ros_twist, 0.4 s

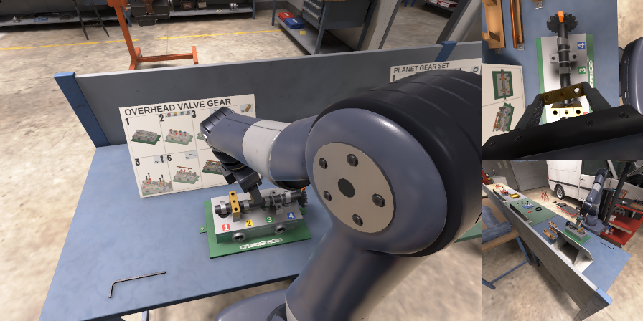R 389 35 168, 4 -30 -95, -98 -22 2, 70. Base. Head -11 46. Camera 19 138 666, 68 -14 -72, -20 -98 0

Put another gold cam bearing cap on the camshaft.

twist: {linear: {x: -0.009, y: -0.157, z: -0.035}, angular: {x: -0.10, y: -0.08, z: -0.46}}
gripper: {position: 0.060}
cmd_vel: {linear: {x: 0.000, y: 0.000}, angular: {z: 0.000}}
head: {pan: 0.00, tilt: 0.00}
